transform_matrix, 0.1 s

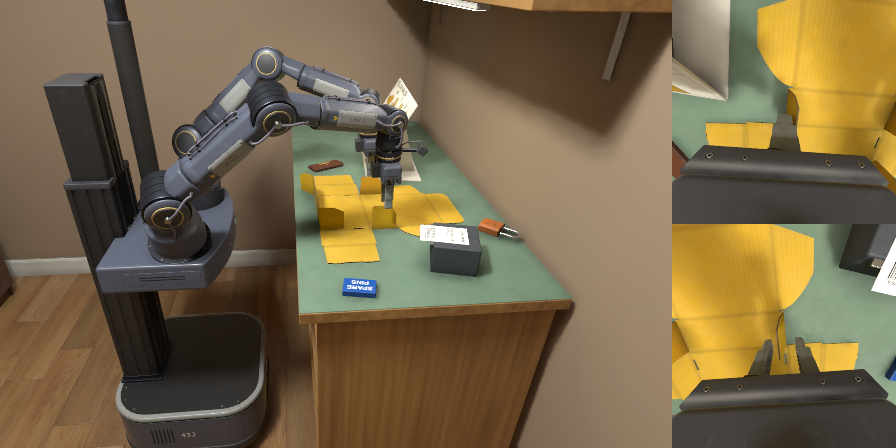R 615 -111 89, 4 0 -100, 1 -100 0, 32. L 610 119 73, 7 -5 -100, 0 -100 5, 0. Base. Camera 356 -1161 626, 10 86 -50, 99 -10 2
right matrix: 0.999 0.010 0.037 0.615 0.010 -1.000 0.002 -0.111 0.037 -0.001 -0.999 0.089; gripper: 0.032
left matrix: 0.998 0.004 0.066 0.610 0.007 -0.999 -0.048 0.119 0.066 0.049 -0.997 0.073; gripper: 0.000
base: 0.000 0.000 0.000

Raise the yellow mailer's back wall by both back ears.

right matrix: 1.000 0.010 -0.016 0.616 0.010 -1.000 0.003 -0.107 -0.016 -0.003 -1.000 0.069
left matrix: 1.000 0.006 -0.013 0.607 0.006 -1.000 -0.021 0.135 -0.013 0.021 -1.000 0.093; gripper: 0.034
